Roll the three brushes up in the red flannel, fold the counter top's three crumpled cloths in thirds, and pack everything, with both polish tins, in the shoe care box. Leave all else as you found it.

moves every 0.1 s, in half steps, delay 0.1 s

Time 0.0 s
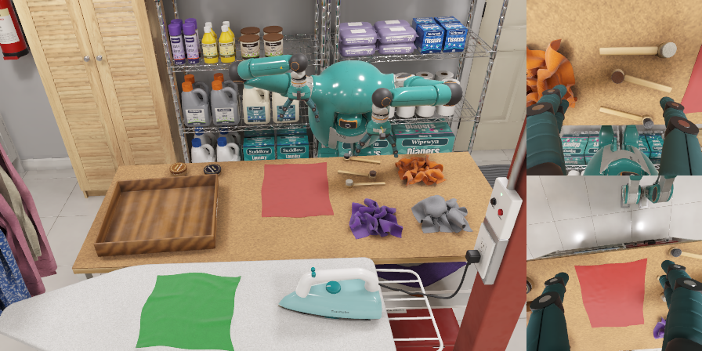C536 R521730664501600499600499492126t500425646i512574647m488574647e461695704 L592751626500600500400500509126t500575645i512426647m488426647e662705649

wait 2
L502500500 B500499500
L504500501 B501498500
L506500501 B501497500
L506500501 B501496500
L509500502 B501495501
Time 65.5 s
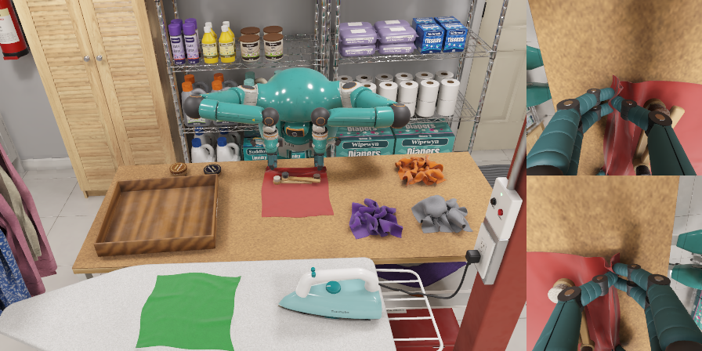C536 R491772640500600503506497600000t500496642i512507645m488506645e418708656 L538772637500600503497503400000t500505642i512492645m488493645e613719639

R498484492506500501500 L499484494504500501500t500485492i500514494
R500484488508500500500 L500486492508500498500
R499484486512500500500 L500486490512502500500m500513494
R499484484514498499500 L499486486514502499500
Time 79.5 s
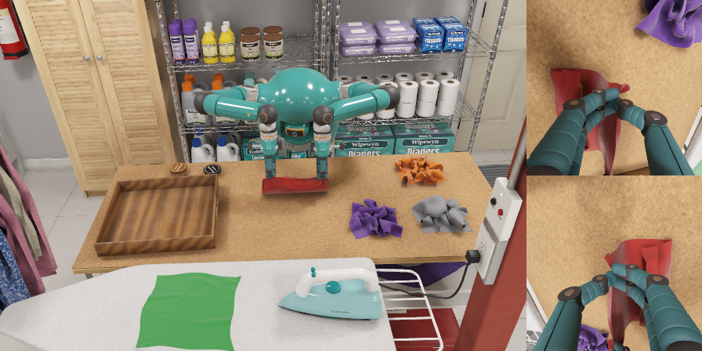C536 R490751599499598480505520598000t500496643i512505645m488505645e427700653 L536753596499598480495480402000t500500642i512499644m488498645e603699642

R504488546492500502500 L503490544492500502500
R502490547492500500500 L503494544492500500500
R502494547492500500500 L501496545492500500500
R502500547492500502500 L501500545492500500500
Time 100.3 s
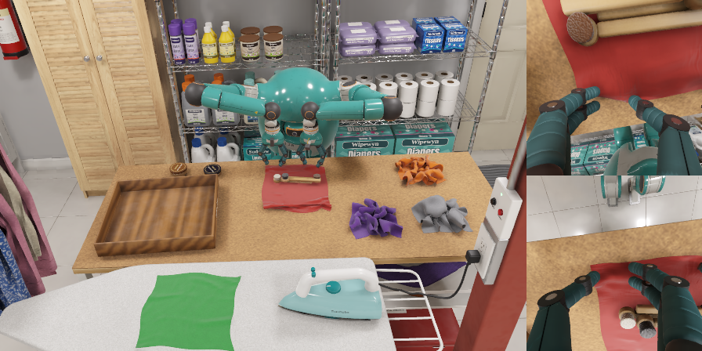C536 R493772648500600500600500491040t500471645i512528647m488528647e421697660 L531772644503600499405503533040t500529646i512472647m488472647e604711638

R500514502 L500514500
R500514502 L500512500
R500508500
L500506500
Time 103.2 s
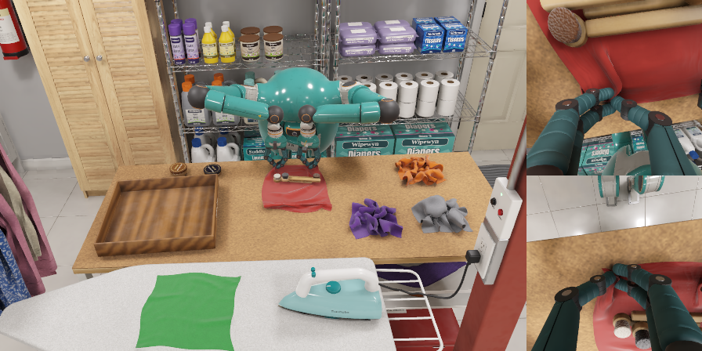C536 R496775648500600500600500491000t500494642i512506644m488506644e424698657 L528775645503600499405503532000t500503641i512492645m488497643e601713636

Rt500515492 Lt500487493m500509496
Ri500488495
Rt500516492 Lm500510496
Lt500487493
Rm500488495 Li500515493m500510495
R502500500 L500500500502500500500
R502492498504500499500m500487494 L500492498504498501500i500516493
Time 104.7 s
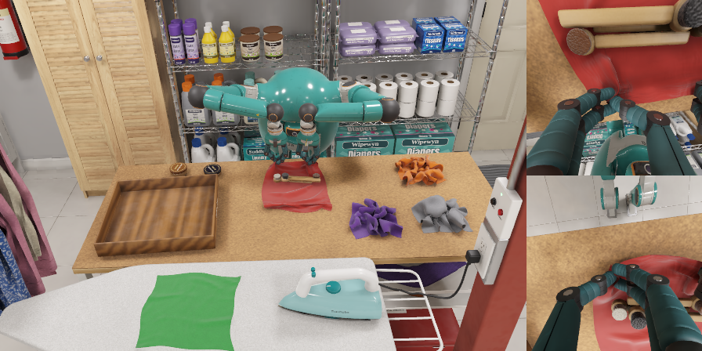C536 R496765643501599515600500491000t500494643i512505645m488506645e424697657 L527765640502599515403498524000t500502641i512493645m488498643e601712637

R500480480512500500500e507502494 L498482480512494498500
R499482476514500497500e509504492 L497484476512494498500
R498482472514500497500 L497486474512494498500
R499482467512500500500 L496484470514494497500
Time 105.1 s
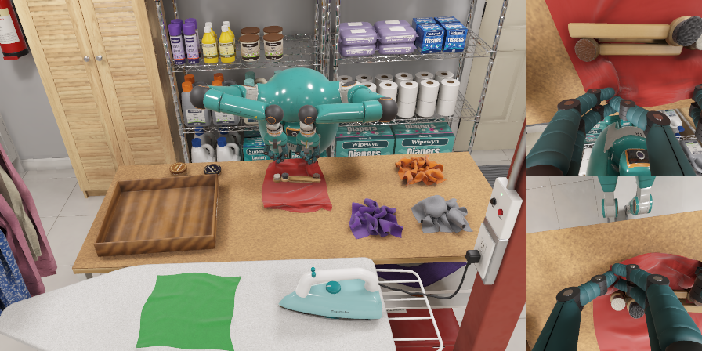C536 R496761638503597523600499491000t500494643i512505644m488506645e426698655 L526762636502597523402497520000t500502641i512493645m488498643e598711636

R499484467512500500500 L497488468514494497500
R499488465514500499500 L497492468514494497500
R497492466514500499500 L497494468512494498500
R497498468514500499500 L495498468511494496500
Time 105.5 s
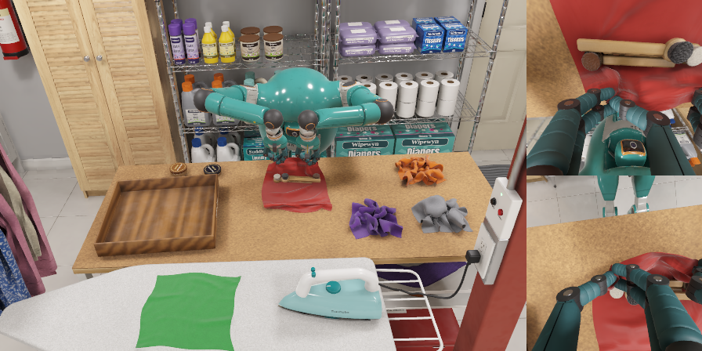C536 R496758630503594534600500491000t500494643i512505644m488506645e431700652 L525759628503594534401498515000t500502641i512492645m488498643e594713635

R497502468512500500500 L498500470511494496500
R498504470512500500500 L498504472511494496500
R498504470510500500500 L498506472512494498500e475500497
R498506470510500500500 L496506472512494498500e471496498
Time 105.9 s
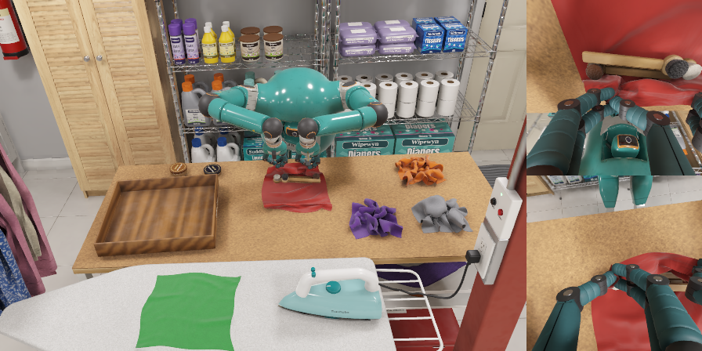C536 R495759623504590543600500491000t500494643i512505644m488506645e435704648 L525760622504590543401499510000t500502641i512492645m488498643e588714634

R496506470512500498500 L496506472509496496500e471498500
R496508472512500498500t500516491 L498510472509498496500e465502497
R497514474512500500500 L499514474512498498500e467506499
R499520474510500500500 L499518476512500500500e467510499
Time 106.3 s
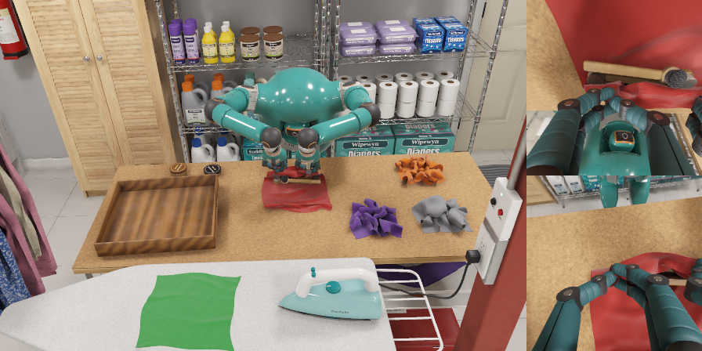C536 R495761618505586550600500491000t500494643i512505644m488506645e441709644 L524762617505586550400501508000t500502641i512492645m488498643e581715634

R499520476510500500500 L497518478510500500500e469512500
R499514486 L500512488
L499504496
hold
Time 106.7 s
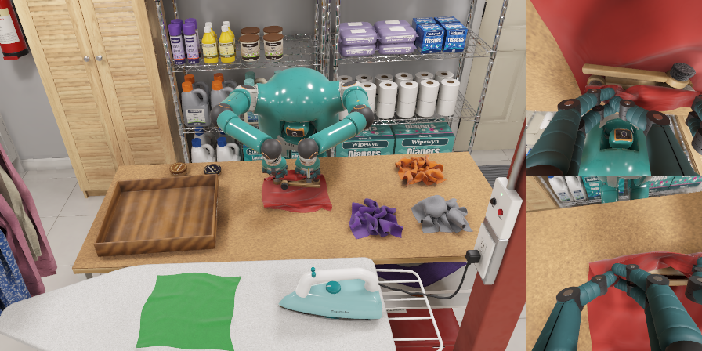C536 R495763615505584554600500491000t500494643i512505644m488506645e445712642 L524764614505584554400500509000t500502641i512492645m488498644e577716633

hold
hold
R496498493 L502498491
R495496485498500500500 L505496485498500500500
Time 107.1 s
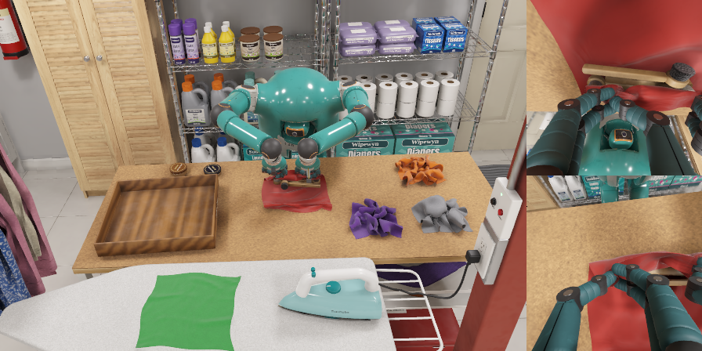C536 R494763614505584554600500491000t500494643i512505644m488506645e445712642 L524764613505584554400500508000t500502641i512492645m488498644e576716633

R494496483 L505496483
R494498483498500498500 L503498483496500501500
R496500482496500499500 L503498483
R497500484 L503498483496500499500
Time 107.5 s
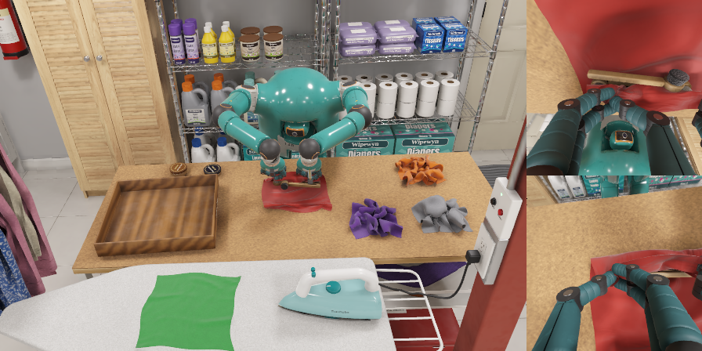C536 R493763610505585552600499491000t500494643i512505644m488506645e447712641 L525764610504585552400500508000t500502641i512492645m488498643e574716633

R497498484496500501500 L501500484496500499500
R495500485494500501500 L501500484496500501500
R497502484 L501502485496500501500
R499504486496500501500 L501502485494500501500
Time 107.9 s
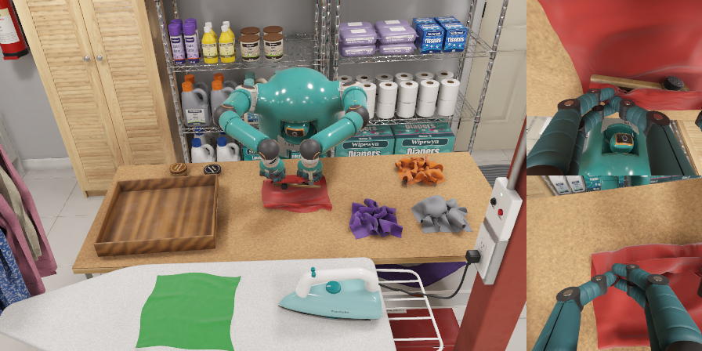C536 R492763607505587549600500491000t500494643i512505644m488506645e449712641 L525764606504587549400500508000t500502641i512492645m488498643e572717634

R497506486494500501500 L499502486494500501500
R498504488 L500504488496500499500
R498502492
Re504496501
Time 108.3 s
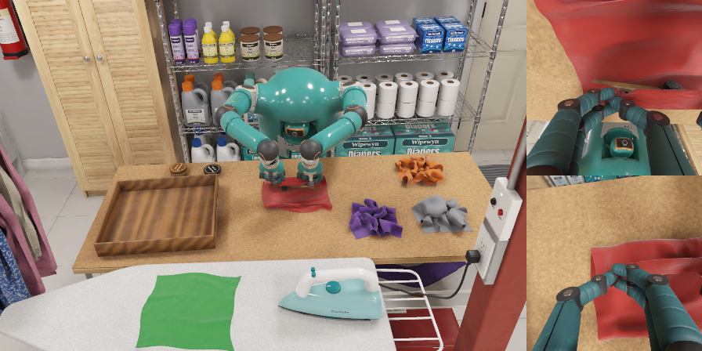C536 R492764604504588547600500491000t500494643i512505644m488506645e450713641 L525764604504588547400501508000t500502641i512492645m488498643e571717634

L500500498
hold
hold
hold
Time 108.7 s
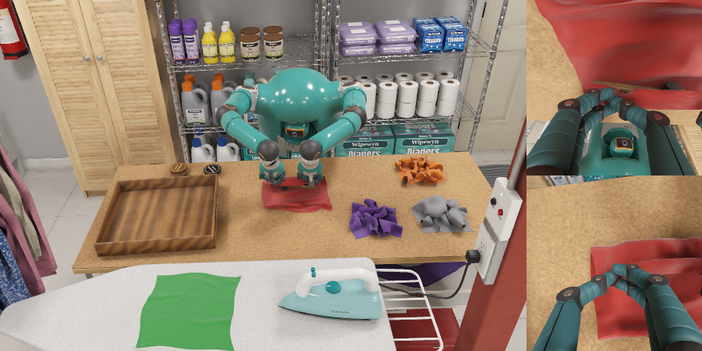C536 R492764604504588547600500491000t500494643i512505644m488506645e450712641 L525764604505588547400501508000t500502641i512492645m488498643e570717634

R499506496498500500500 L499506496498500500500
R496512493 L498510490
R496514491498500500500 L498512488498500500500
R496514493 L496512491
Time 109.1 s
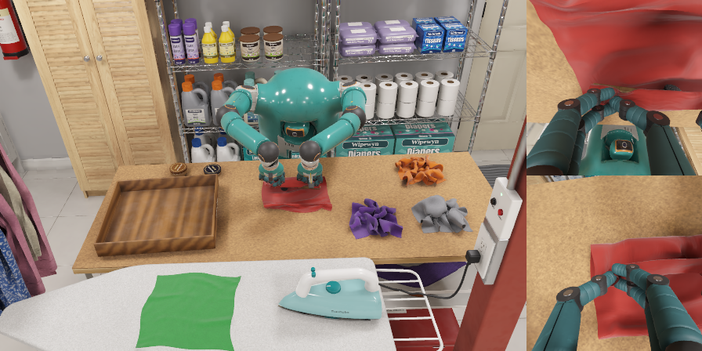C536 R491765603504589546600500491000t500494643i512505644m488506645e450713641 L525766602504589546400500508000t500502641i512492645m488498643e569718634

R499514496498500500500 L497510495498500500500
R500514498 L497510496
R498512498498500500500 L499512496498500500500
R496512501 L500512498498500500500
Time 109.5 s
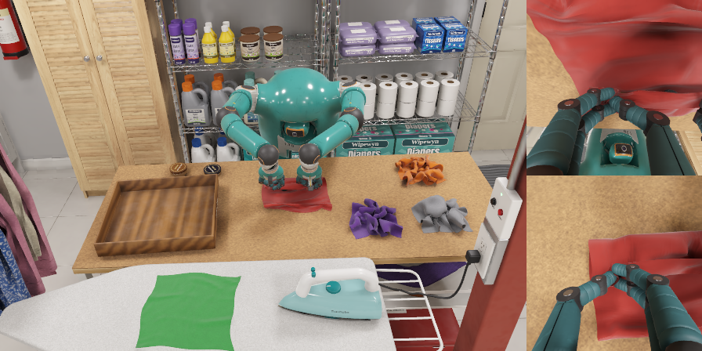C536 R491769602504589545600500491000t500494643i512505644m488506645e450715640 L524769601504589545400500508000t500502641i512492645m488498643e568719634

R498512500498500498500 L500512498498500500500
R498510500 L498510498
R498506500498500500500 L498506500
hold
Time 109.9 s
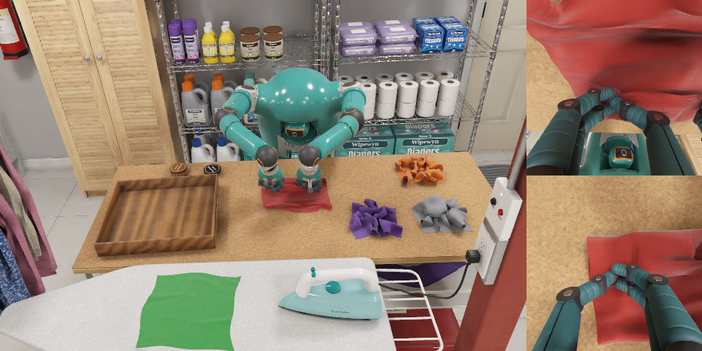C536 R491771602504590544600500491000t500494643i512505644m488506645e448715640 L524771601504590544400500508000t500502641i512493645m488498643e568720634

hold
R500506502 L500506502498500500500
R500510502498500500500 L500510502
R501510504 L501510504498500500500
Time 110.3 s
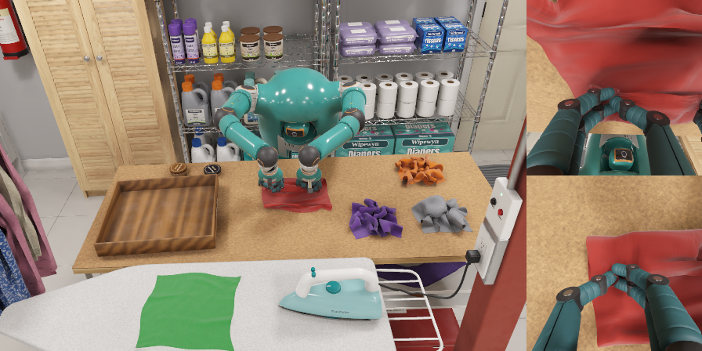C536 R491772603504590543600500491000t500494643i512505644m488506645e448715641 L524772601504590543400500509000t500502641i512493645m488498643e570720633

R499508506498500500500 L501506504
R499506506 L501506506498500500500
R500502508 L500506508
R500500508 L500504510
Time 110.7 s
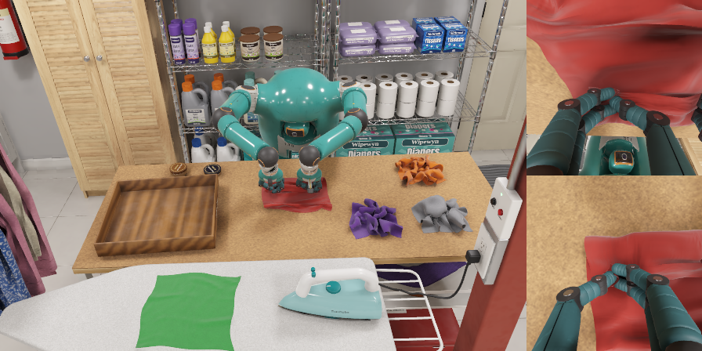C536 R491773604504591542600500491000t500494643i512505644m488506645e446715641 L524772602503591542400500509000t500502641i512493645m488499643e572720633

R500500510 L500504512
R500502512e493490504 L501506514
R501502514 L501506516
R501500514 L502506518
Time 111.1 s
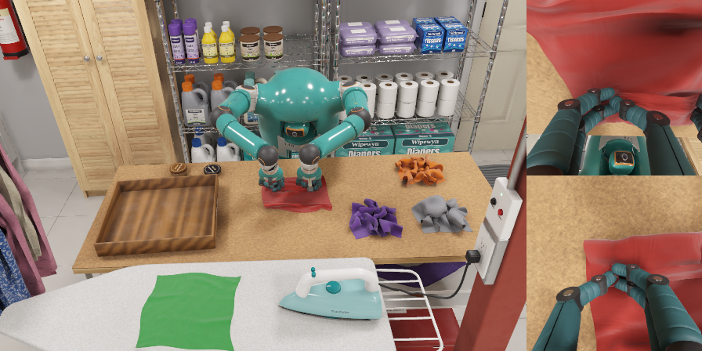C536 R491773607504591542600500491000t500494643i512505644m488506645e444714642 L524772604503591542400500508000t500502641i512493645m488499642e575719633

R499500515 L502506518
R500500508
hold
L501506504
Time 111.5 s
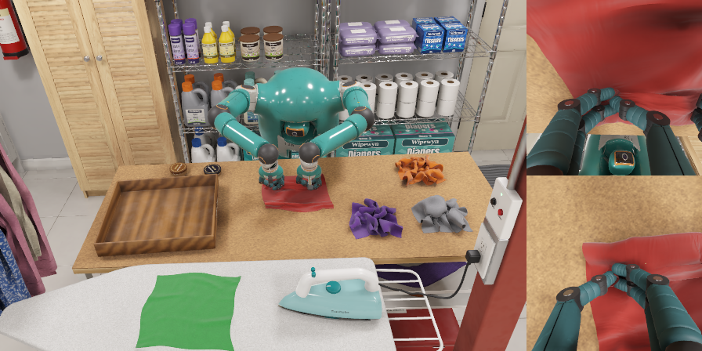C536 R491773609504591542600500491000t500494643i512505644m488506645e442713642 L524772606503591542400500508000t500502641i512493645m488499642e577718633

hold
hold
R500500500 L500502500
R500498498 L502498498t500487493
R498498498t500511494i500492496m500491496 L502498498t500492496i500511495m500504498
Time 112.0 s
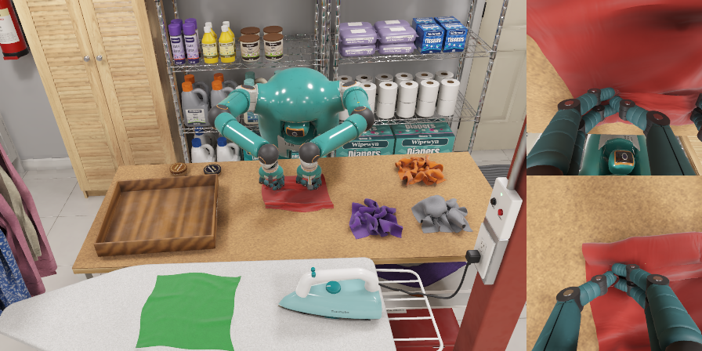C536 R491773608504590542600500491000t500494643i512505644m488506645e443713642 L524772606503591542400500508000t500502641i512493645m488499643e577718633

R498500498t500499500i500502500m500501500 Lt500504501i500501499m500495502
Rt500491503i500509502m500508502 L502500500t500513504i500494501m500488504
R496500501t500490503i500510502m500509502 Lm500488503
R496500501t500486503i500513502m500512502 L504500499t500517504i500489501m500483503
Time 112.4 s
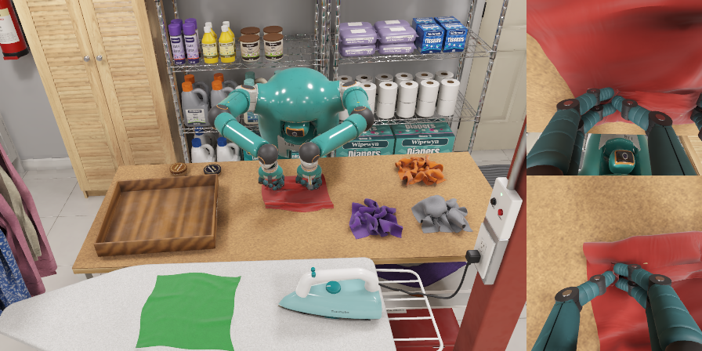C536 R490773608504590542600500491009t500487645i512512646m488512646e442713642 L525771606504591542400500509006t500513645i512488646m488492645e577718633

Rt500494501m500506501 Lt500507502i500495501m500485503
R498500500t500494500i500512501m500506500 Lt500507500i500493500m500482502
R498498498 L502500500m500484502
R498488492498500500500i500507500 L500492492
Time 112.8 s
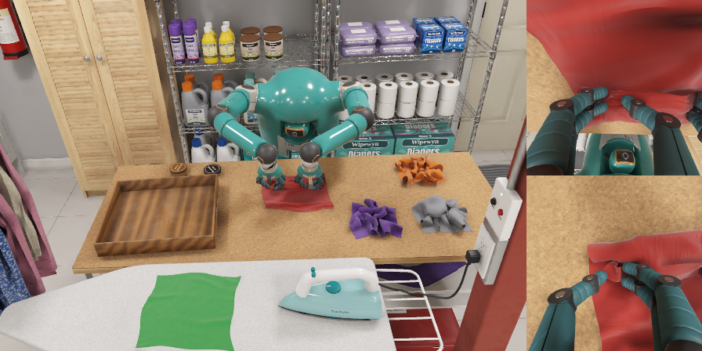C536 R490772608504591542600500491025t500480645i512524647m488519647e442713643 L525771606504591542400500509025t500521645i512481647m488477646e577718633

R499478484 L501480484498500500500t500501500m500490502
R498472482496500501500i500498500 L498474482496500501500t500499500i500501500m500497500
R499474486i500495500 L497476484t500496499i500503499m500506499
R500476490496500499500 L498478488496500499500t500500501i500500501m500505499
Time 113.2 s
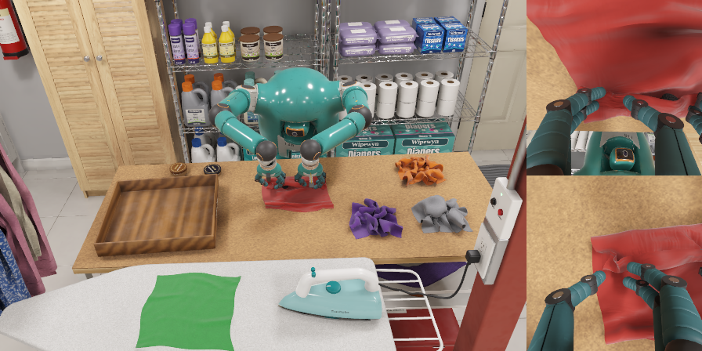C536 R490766605504592540600500491025t500479645i512523647m488520647e444711642 L525766602503591540400500508025t500519645i512481646m488473647e574716634

R501478494496498499500t500495500i500501500m500505500 L501478494496498499500t500507500i500493500m500502499
R500478498493488497500t500486500i500511500m500514500 L502480498493488497500t500516501i500484501m500491500
R500480502491476496500t500479500i500520500m500521500 L502482502491476494500t500523500i500477500m500482500
R501480506488470492500t500474500i500526500m500526500e488478511 L503480505488472492500t500527500i500473500m500475500
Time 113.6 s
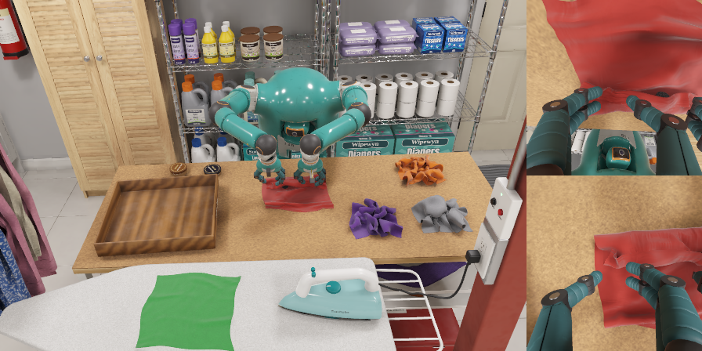C536 R490762604502594535600497504053t500464646i512534647m488534647e443709643 L525762602502594535400504496055t500537646i512465647m488464647e576713634

R502480508488470492500t500478500i500523500m500523500 L504480507489470494500t500522500i500478500m500479500
R502480508488470492500i500515499 L506480507489470494500i500486499
R502480508488470492500 L506480507488470492500e527466511
R502482510488472492500 L506482509488470492500
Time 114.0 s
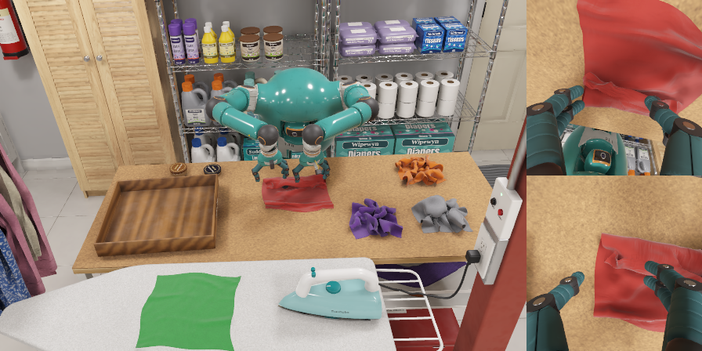C536 R490758606500596528597493524088t500447646i512552647m488552647e440705646 L526758603500596528403507476089t500554646i512448647m488448647e582707636

R502484512488472492500 L506484511488472492500
R502486512488470492500 L508486511488472492500
R500490512489470494500 L506488509489470494500
R502492512490472492500 L506492509489470494500
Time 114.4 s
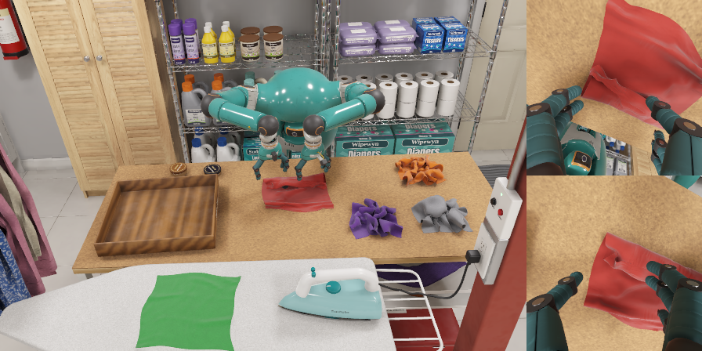C536 R491755608500598518587491548090t500446646i512553646m488553647e435703648 L528755605500598518413509452090t500554646i512447646m488447647e588701638

R502496510490472492500e480492512 L506494509489470494500
R502498508491470496500 L504498509491470496500
R504498507492470500500 L504500507493472497500
R504500507494470499500 L506500507494472499500
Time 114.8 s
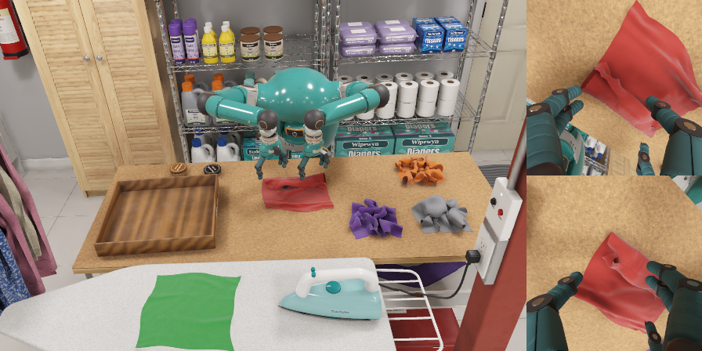C536 R491754610500599511574493567090t500446646i512553646m488553647e432702650 L529754607500599511426507434090t500554646i512447646m488447647e592698640

R504500507494470499500 L506500507494470499500
R506500507494472499500 L504500507494470499500
R506502509494472499500 L504500507494470499500
R506502509492470500500 L504500507492470500500
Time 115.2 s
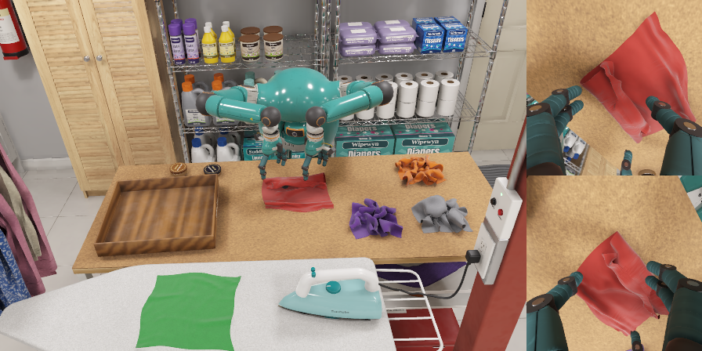C536 R492754612498600507560496580090t500446646i512553646m488553647e431702650 L530754608499600506441504420090t500554646i512447646m488447647e595696642

R506502507492470500500e495494505 L504500507492470500500
R508500507494470499500 L504500507494472501500
R508500507494470499500 L504502507494472501500
R508502507494470499500 L504502507494470499500
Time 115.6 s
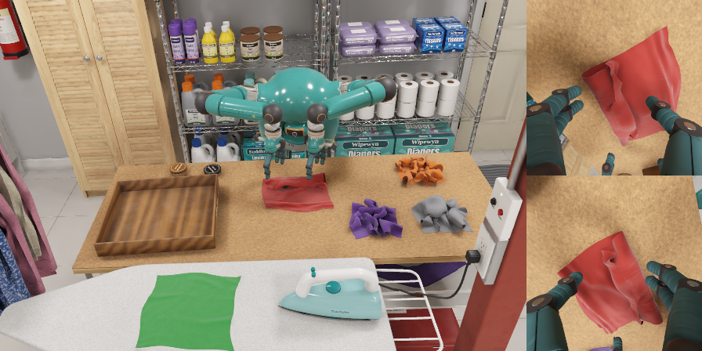C536 R494755613498600500537501593090t500446646i512553646m488553647e430702651 L530755610498600500463499407090t500554646i512447646m488447647e598693644

R506502507494472499500 L502502508494470499500e504482511
R508502507494472499500 L502502508492470500500
R508502509494470499500 L502502508492470500500
R508504507492470500500 L504502507494472499500
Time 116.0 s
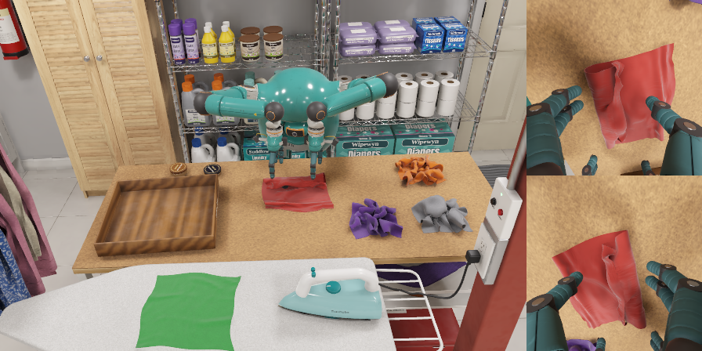C536 R495755615499600495518505598090t500446646i512553646m488553647e429703652 L531755611499600494482494402090t500554646i512447646m488447647e599690646

R507504505492472500500 L504504507494474499500
R505502505496484501500 L503502505496482501500
L500500500
L500500498500500500500
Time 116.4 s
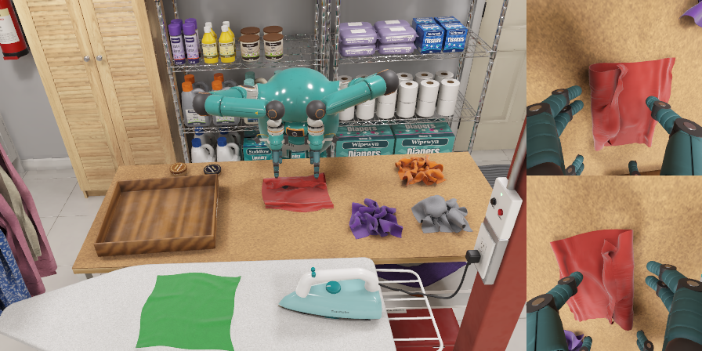C536 R496756615499600491505509599090t500446646i512553646m488553647e428703652 L531755612499600491495491400090t500554646i512447646m488447647e600688647

hold
hold
R504516499e502498500 L499516504
R510532500498500498500 L499532506498500500500
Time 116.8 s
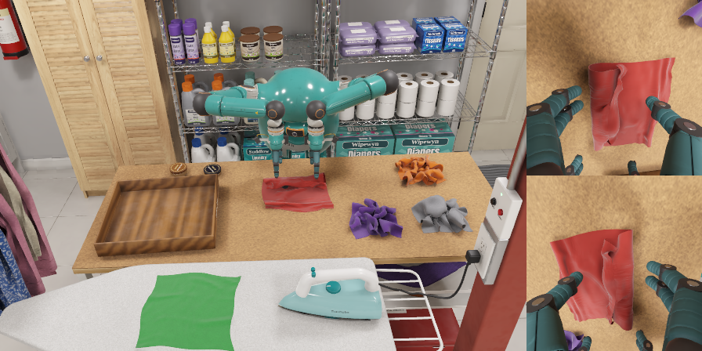C536 R497758615499600491505509599090t500446646i512553646m488553647e428703652 L531758613499600491495491401090t500554646i512447646m488447647e600689646

R512538500496498499500 L501538506496500499500
R510538500496500501500 L501538506496500499500
R511538502496500501500 L501538506496500501500
R513538501 L501538504
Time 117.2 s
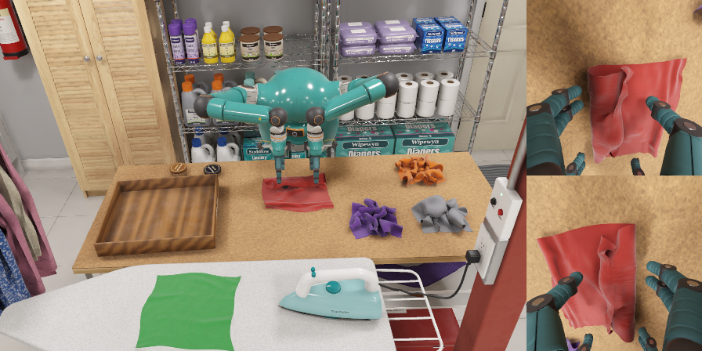C536 R499766615499599488505512599090t500446646i512553646m488553647e429706650 L531766614499599488495488401090t500554646i512447646m488447647e600691645

R513538501496500499500 L501536506496500501500
R510534500 L501534506
R506520499498500500500 L501522504
R502508500 Le496496501
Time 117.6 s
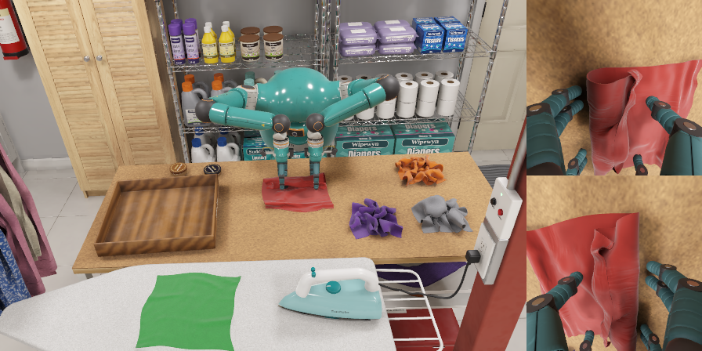C536 R501772615499599486505514599090t500446646i512553646m488553647e430709648 L532772614499599486495486401090t500554646i512447646m488447647e601693644

hold
Rt500506500i500495500m500497500 Lt500494500i500505501m500504500
Rt500507500m500496500
Rt500506500i500495500 Li500505500m500505500
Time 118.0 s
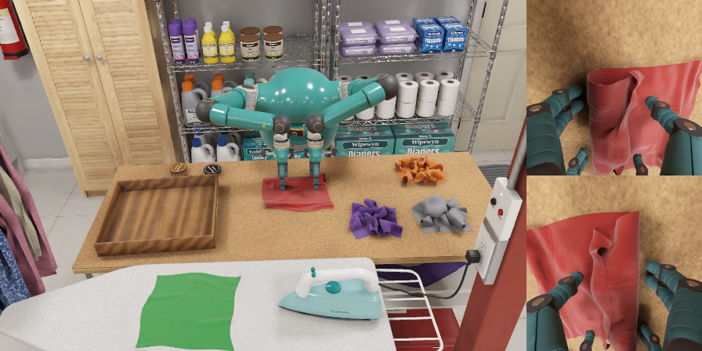C536 R501772615499599486505514599082t500451646i512549646m488551647e431709648 L532772614499599486495486401082t500550646i512450647m488450647e600692644

R500500500t500502500i500495500m500496500 Li500504500m500505500
Ri500495500m500496500 Li500504500m500505500
Ri500495500m500496500 Li500505500m500505500
Rt500502500i500495500m500496500 Lt500498500m500505500
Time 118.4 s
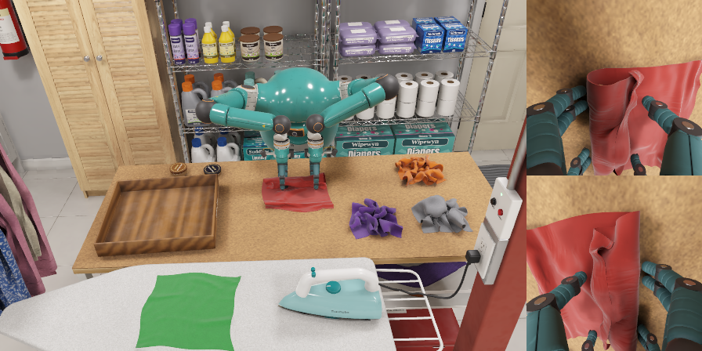C536 R501772615499599486505514599077t500452646i512545646m488547647e430709648 L532772614499599486495486401077t500549646i512454647m488455647e600692644

Rt500503500i500495500m500495500 Lt500497500i500504500m500505500
Rt500503500i500495500 Lt500496500i500505500m500505500
Rt500503500i500495500m500495500 Li500505500m500505500
Rt500503500i500495500m500495500 Lt500497500i500505500m500505500
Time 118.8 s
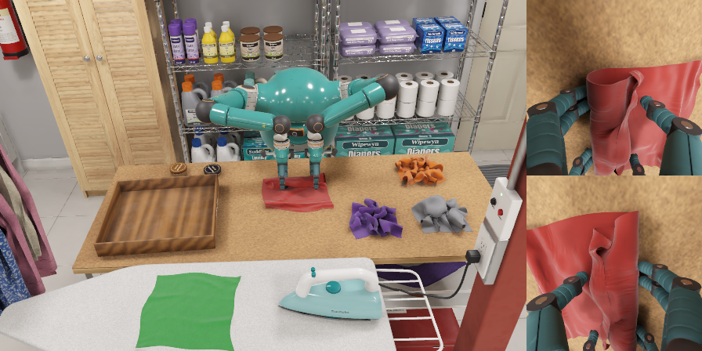C536 R501772615499599486505514599068t500455646i512539646m488542647e430709648 L532772614499599486495486401067t500545646i512460647m488461647e600692644

Rt500504500i500495500m500495500 Lt500496500i500505500m500505500
Rt500505500i500495500m500495500 Li500505500m500505500
Rt500505500i500495500m500495500 Lt500496500i500505500m500505500
Rt500505500i500495500m500495500 Lt500495500i500505500m500505500
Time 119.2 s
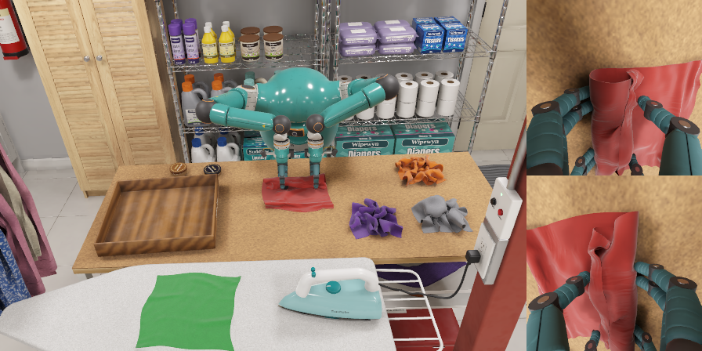C536 R501772615499599486505514599059t500459646i512535646m488537647e430709648 L532772614499599486495486401059t500542646i512464647m488466647e600692644

Rt500505500i500495500m500495500 Li500505500m500505500
Rt500505500i500495500m500495500 Lt500495500i500506500m500505500
Rt500505500i500495500m500495500 Lt500495500i500506500m500505500
Rt500505500i500495500m500494500 Lt500495500i500506500m500505500
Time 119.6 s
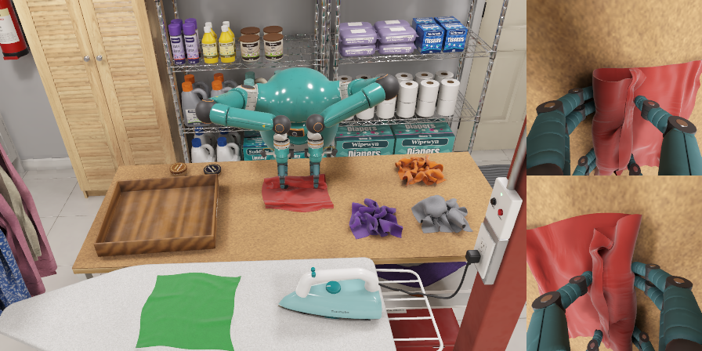C536 R501772615499599486505514599050t500464646i512530647m488532647e430709648 L532772614499599486495486401048t500536646i512470647m488471647e600692644

Rt500505500i500495500m500494500 Lt500494500i500506500m500506500
Rt500506500i500495500m500494500 Lt500494500i500506500m500506500
Ri500499500m500494500 Lt500494500i500506500m500506500
Rt500506500m500494500 Lt500494500i500506500m500506500
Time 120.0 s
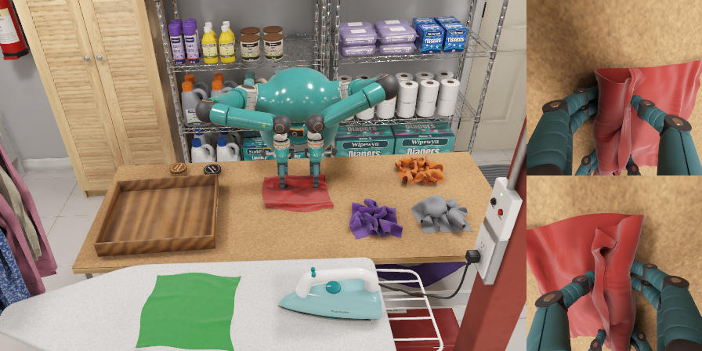C536 R501772615499599486505514599043t500467646i512528647m488526647e430709648 L532772615499599486495486401037t500530646i512476647m488476647e600692644

Rt500501499m500494499 Lt500493499i500506499m500506499
Rm500493499 Lt500498499i500507499m500507499
Li500503499m500507499
hold
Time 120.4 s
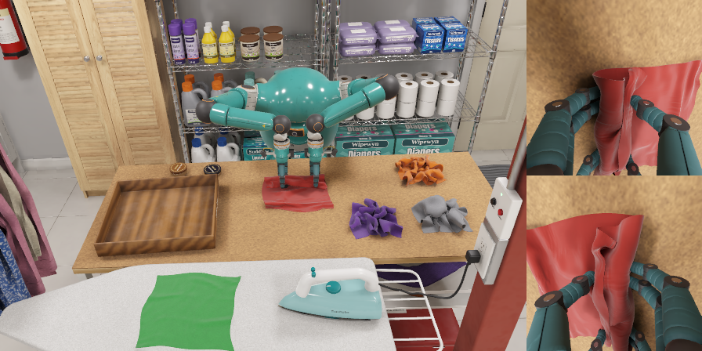C536 R501772615499599486505514599043t500466646i512528647m488522647e431709648 L532772615499599486495486401036t500532646i512478647m488479647e600692644

Rt500501500m500494500 Lt500498499m500507499
Rt500501500 Lt500495499i500504499m500504499
Rm500493499 Lt500490498i500508498m500508498
Rt500501500m500492499 Lt500485496i500511497m500511496
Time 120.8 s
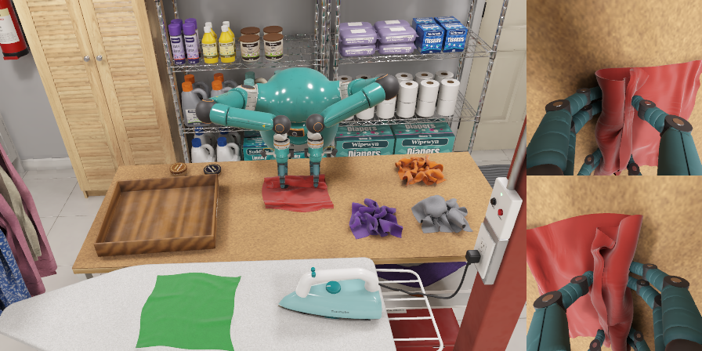C536 R501772615499599486505514599043t500464646i512528647m488521648e431709648 L532772615499599486495486401036t500532646i512479647m488479647e600692644

Rm500496499 Lt500484496i500512497m500512496
Rt500507499i500495499m500493498 Li500511497
Rt500514497i500491498m500489496 Lt500487497i500510497m500510497
Rt500517496i500489497m500487495 Lm500510497
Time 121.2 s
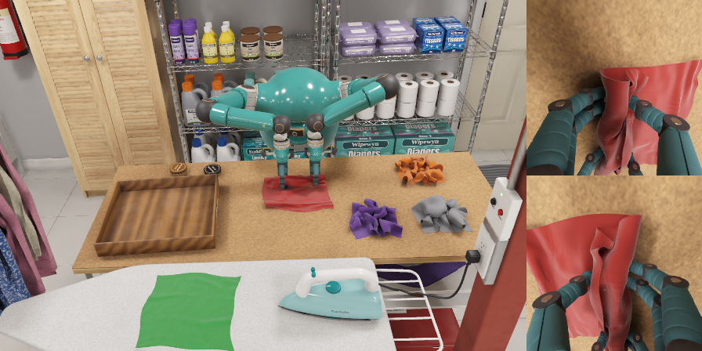C536 R501772615499599486505514599043t500463646i512527647m488520648e430709648 L532771615499599486495486401027t500526644i512482646m488482646e600692645

Rt500511498i500494499m500491497 Li500510497
Rt500507499i500497499m500493498 L500508498
R500504498 Lt500489497m500511496
hold
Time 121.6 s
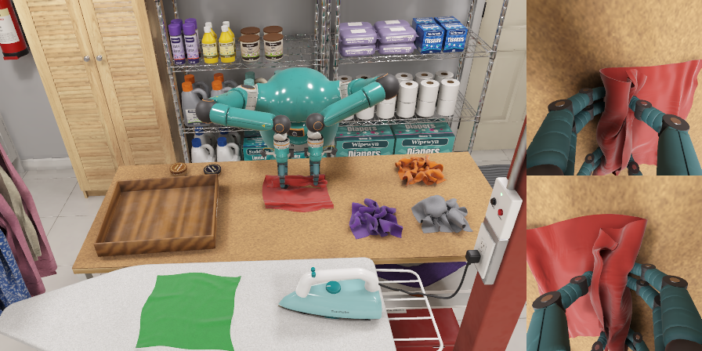C536 R501772615499599486505514599042t500464646i512525646m488521648e430709648 L531771615499599486495486401027t500526644i512482646m488482647e600692645

R500504500
L500510498
hold
hold
